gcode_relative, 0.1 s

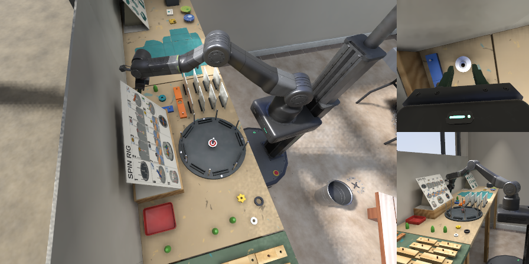R 771 -362 88, 29 -6 -95, -21 -98 -1, 44. Base. Camera 692 405 917, -17 -45 -88, -95 31 2

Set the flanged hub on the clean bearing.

G91 G1 X0.2 Y-0.2 Z-4.9
